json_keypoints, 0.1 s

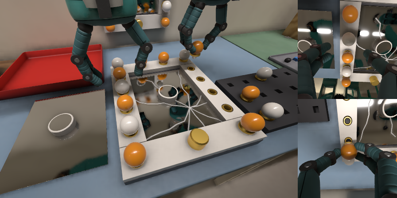R 496 -195 104, -1 -1 -100, -11 99 0, 23, tips 0 -19 144, 12 21 146, -12 21 146. L 405 14 100, 0 0 -100, 10 -99 0, 64, tips 0 41 146, 12 -40 147, -12 -40 147. Base. Head -9 46. Camera 187 -13 241, 69 -11 -72, -16 -99 0
{"right": {"points": [496.5, -194.3, 223.7, 498.2, -216.5, 103.8, 493.4, -173.3, 103.6], "thumb": [0.0, -19.4, 144.0], "index": [11.5, 21.0, 145.6], "middle": [-11.5, 21.5, 146.1]}, "left": {"points": [405.7, 13.7, 220.1, 409.7, -27.8, 100.0, 401.0, 55.3, 100.1], "thumb": [0.0, 40.9, 145.8], "index": [11.5, -39.8, 146.6], "middle": [-11.5, -39.8, 146.6]}, "base": [0.0, 0.0, 0.000], "head": [-0.160, 0.799]}

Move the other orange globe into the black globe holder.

{"right": {"points": [490.2, -201.3, 224.7, 491.2, -216.3, 104.8, 488.0, -187.7, 104.7], "thumb": [0.0, 9.0, 130.4], "index": [11.5, -1.5, 136.8], "middle": [-11.5, -3.3, 136.3]}, "left": {"points": [405.6, 13.8, 220.6, 409.7, -28.1, 100.6, 401.0, 55.7, 100.6], "thumb": [0.0, 40.6, 145.8], "index": [11.5, -40.1, 146.7], "middle": [-11.5, -40.1, 146.7]}, "base": [-0.1, -0.1, 0.000]}
